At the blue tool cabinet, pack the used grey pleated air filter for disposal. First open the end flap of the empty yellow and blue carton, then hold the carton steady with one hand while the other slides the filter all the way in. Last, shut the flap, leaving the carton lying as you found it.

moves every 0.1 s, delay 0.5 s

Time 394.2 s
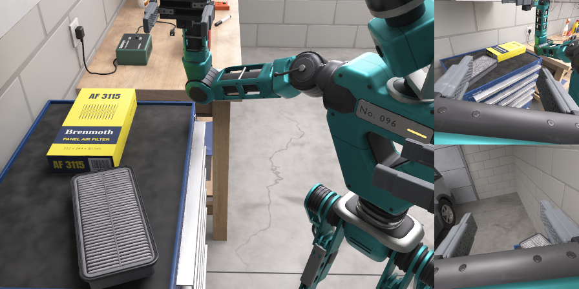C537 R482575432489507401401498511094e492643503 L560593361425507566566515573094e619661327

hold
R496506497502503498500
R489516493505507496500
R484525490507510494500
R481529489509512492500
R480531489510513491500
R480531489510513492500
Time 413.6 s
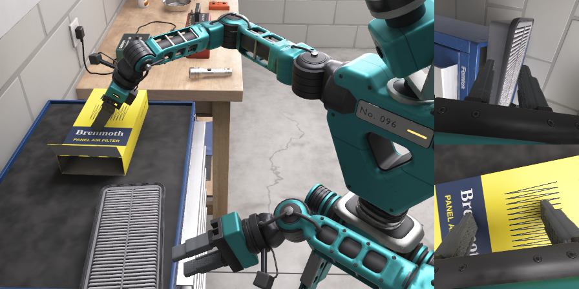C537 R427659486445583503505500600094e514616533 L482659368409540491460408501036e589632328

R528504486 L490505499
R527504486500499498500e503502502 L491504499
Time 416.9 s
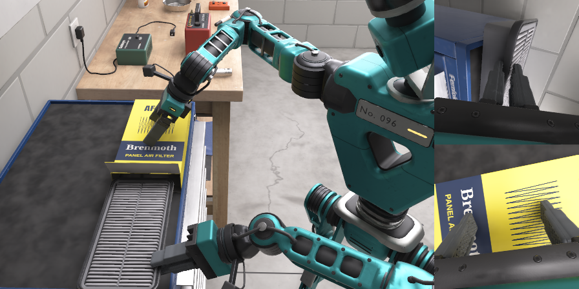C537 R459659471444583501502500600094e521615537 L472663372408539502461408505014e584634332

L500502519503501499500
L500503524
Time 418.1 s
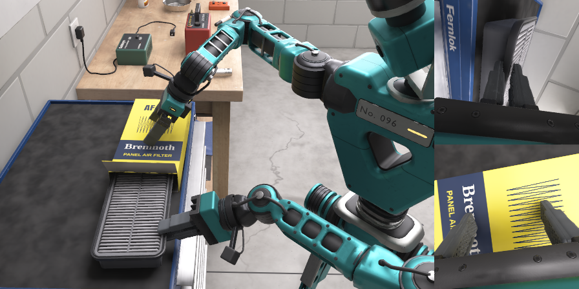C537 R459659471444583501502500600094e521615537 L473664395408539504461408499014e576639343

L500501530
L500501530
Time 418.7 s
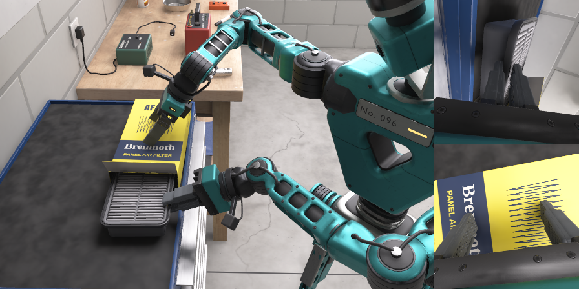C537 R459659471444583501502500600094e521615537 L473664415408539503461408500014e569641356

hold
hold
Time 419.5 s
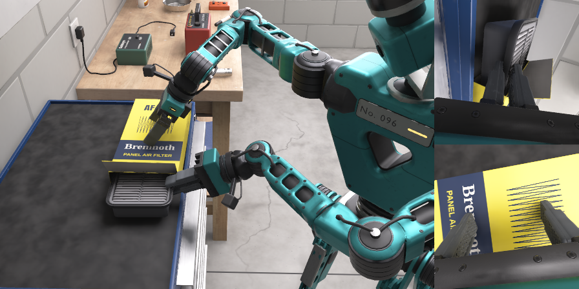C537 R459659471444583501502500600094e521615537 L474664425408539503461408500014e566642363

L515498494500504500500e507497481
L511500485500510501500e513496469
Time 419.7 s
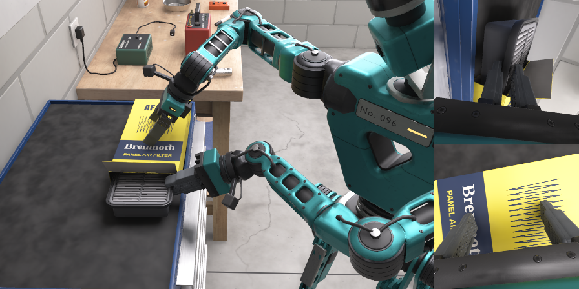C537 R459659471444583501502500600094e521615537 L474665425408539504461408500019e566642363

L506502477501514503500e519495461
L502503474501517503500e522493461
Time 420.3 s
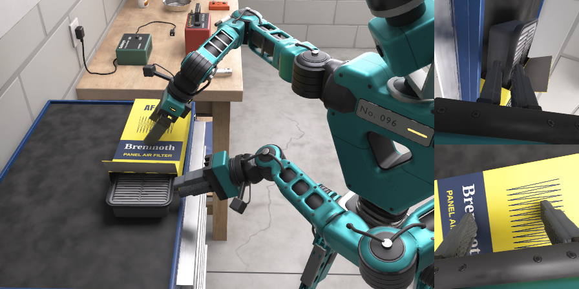C537 R459659471444583501502500600094e521615537 L480664421409538513462408503019e572641350

L495502475501516504500
L484502483501513502500
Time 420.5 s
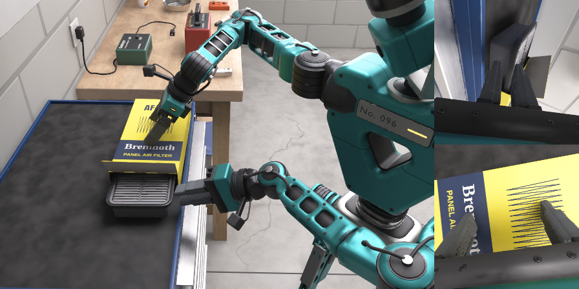C537 R459659471444583501502500600094e521615537 L480665415410536525465407508019e577639342

L476502493500509501500
L473502504
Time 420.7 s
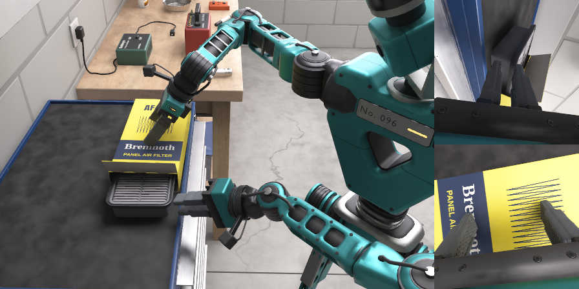C537 R459659471444583501502500600094e521615537 L480666408414534538469406513019e580634336

L478502513500501500500
L489502520
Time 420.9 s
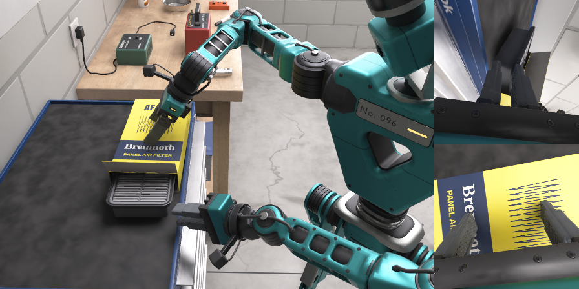C537 R459659471444583501502500600094e521615537 L480666402419531549473405516019e582630333

L498502526
L501502532
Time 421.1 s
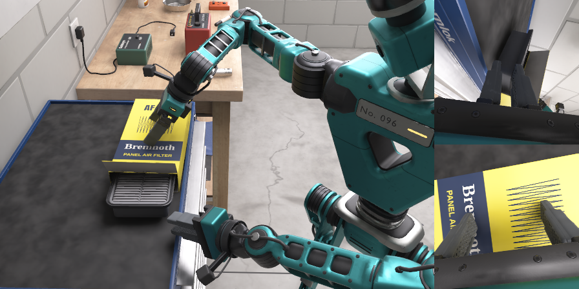C537 R459659471444583501502500600094e521615537 L475667399423529556476404517019e578626337

L501502536
L501502537
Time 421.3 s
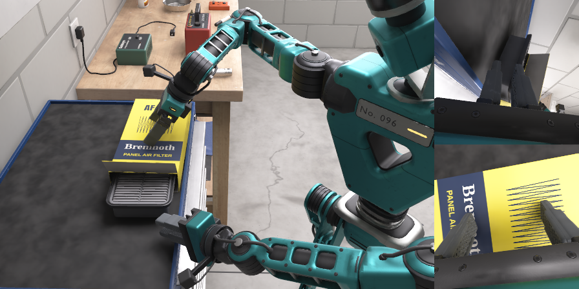C537 R459659471445583501502500600094e521615537 L469667401424529558477404518019e574626342

L501502533
L501502528
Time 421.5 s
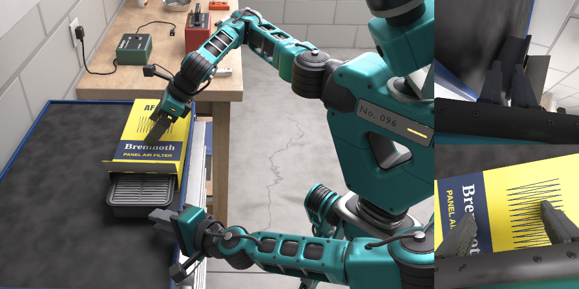C537 R459659471445583501502500600094e521615537 L468667405424529558477404518019e572627344

L500502522
L500501516
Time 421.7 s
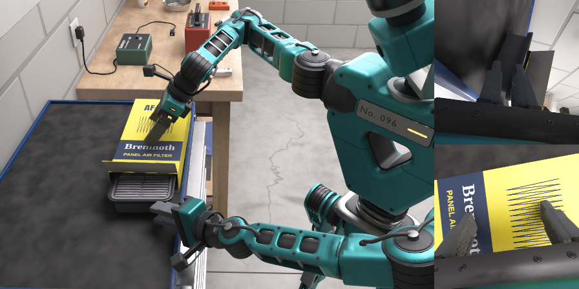C537 R459659471444583501502500600094e521615537 L468668413424529558477404518019e570629347

L500502512
L500502511
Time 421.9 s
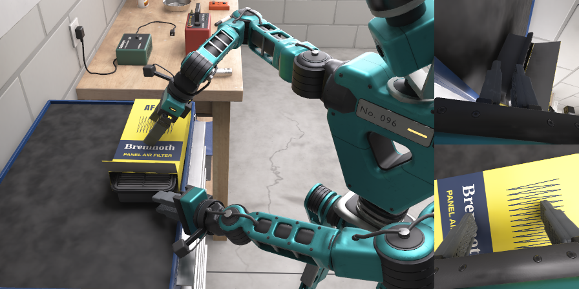C537 R459659471444583501502500600094e521615537 L469668420424529558477404518019e569631350

L500502509
hold
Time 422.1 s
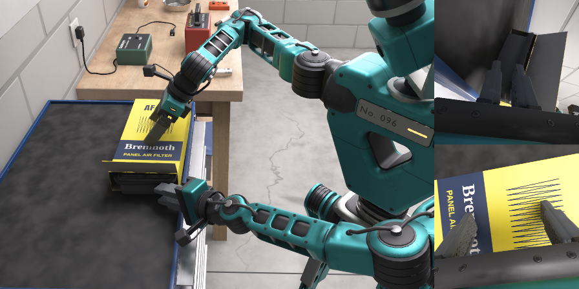C537 R459659471444583501502500600094e521615537 L469668426424529558477404518019e568632353

hold
hold
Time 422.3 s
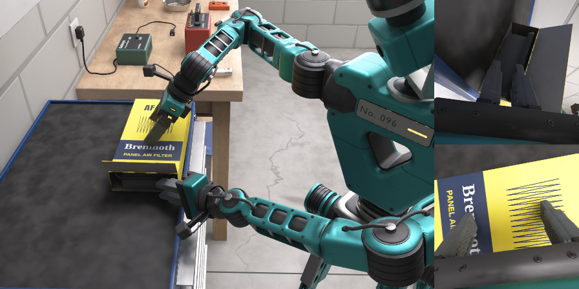C537 R459659471444583501502500600094e521615537 L469668429424529558477404518019e567633354

L504501491500500500540
R499504500 L509500480500500500540
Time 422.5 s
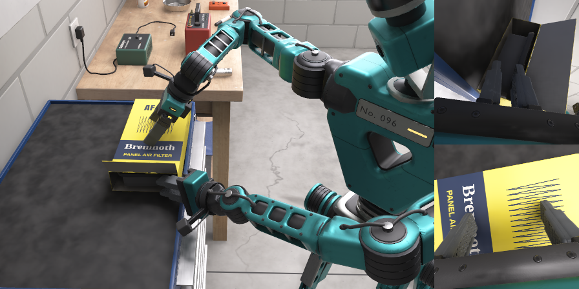C537 R459659471444583501502500600094e521615537 L469668431424529558477404518019e567633355

R489504503 L514496472499498499540
R477504507 L518492470499495498540
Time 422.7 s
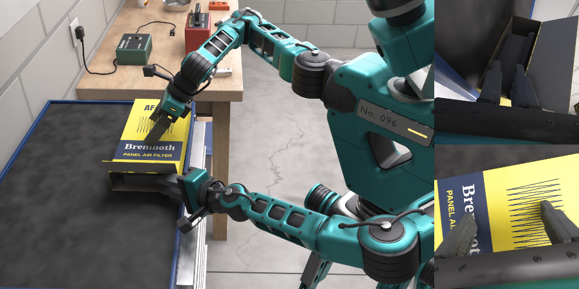C537 R459659471444583501502500600094e521615537 L469668432424529558477404518019e567633356

R469504510500499499500 L520489468499493497540
R466504511 L522487467498492496540
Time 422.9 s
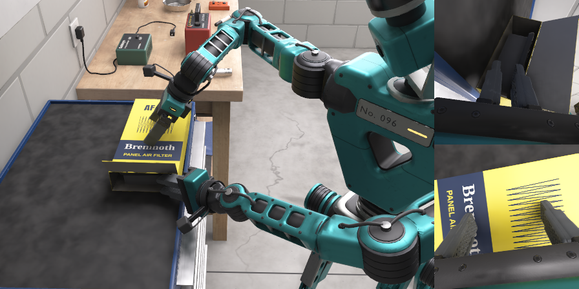C537 R459659471444583501502500600094e521615537 L469668432424529558477404518019e567634354

R465504512 L524485466498491496540
R465504512500499500500 L524485467498490496535
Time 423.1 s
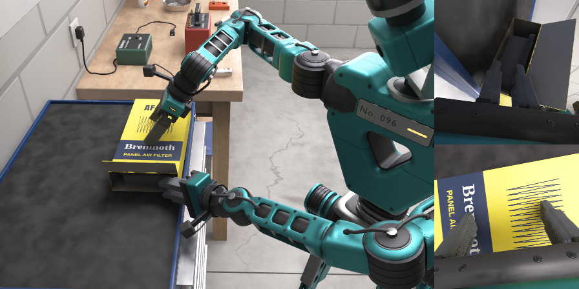C537 R458659471445583501502500600094e521615537 L472668426424529557477404518029e570633348

R464504512 L523485467498490496500
R465504512500499500500 L523485468498491496500
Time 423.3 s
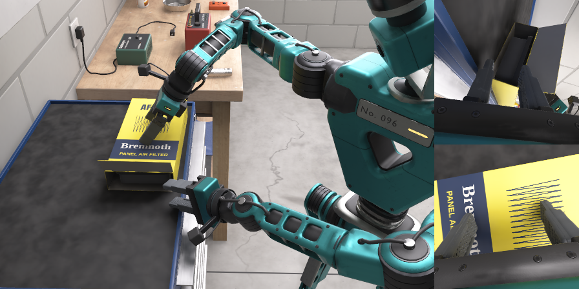C537 R453659473445584501502500600094e520615536 L477666419422531554474405517047e575631341

R466504512 L522486469498492496500
R467504512 L520487471498492496500
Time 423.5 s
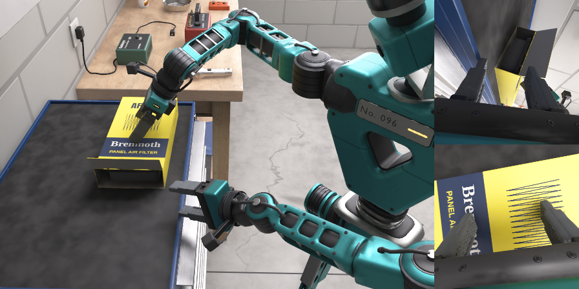C537 R445659475445584501501500600094e518615535 L482663412419534548471406517059e580627335

R472504512500499500500 L515490478499493497500
R477504512 L510494485499496498500
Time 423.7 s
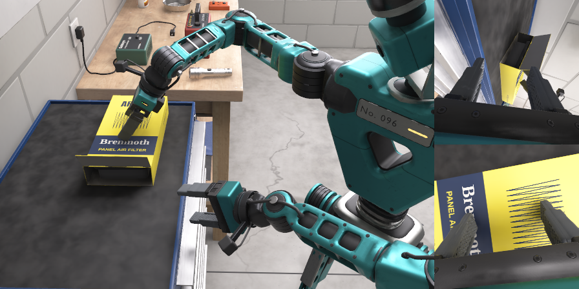C537 R438659478445584500500500600094e515615533 L488659404417537541467407516073e585623329

R480504512 L504497492499498499500
R483503510
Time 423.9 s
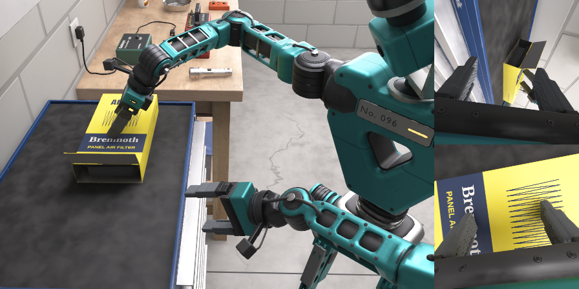C537 R431659480445584500500500600094e513615532 L493656397415540535463408515091e591618325

R489496506
R496487502
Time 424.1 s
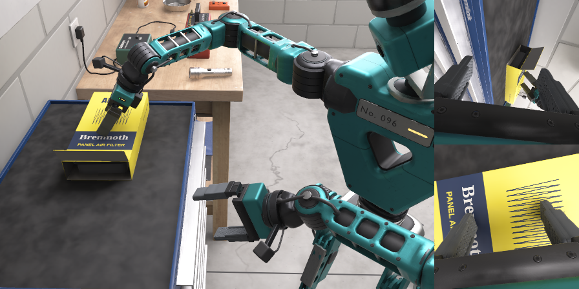C537 R424659483446584500499500600094e510616530 L497653391414543529460409514094e595615322

R499483500
R500485500 L501500500
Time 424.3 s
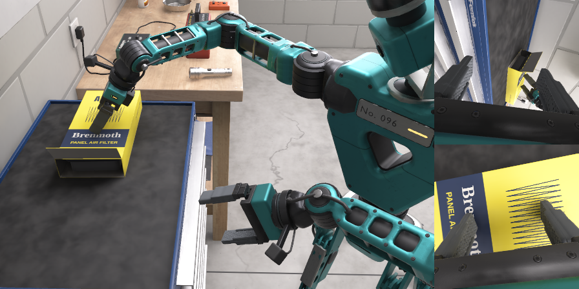C537 R420659485445584499499500600094e509616529 L499652388414544527459410514094e596614321

R500492500
R500498500
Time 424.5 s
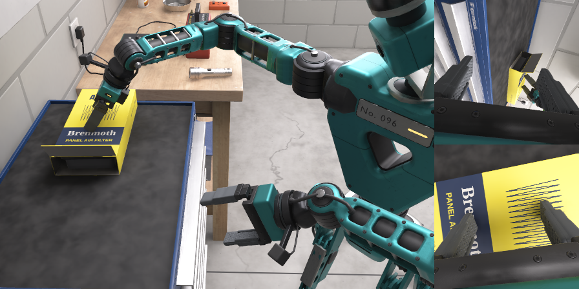C537 R417659487446584499499500600094e508616528 L499652388414544527458410514094e596614321

hold
hold
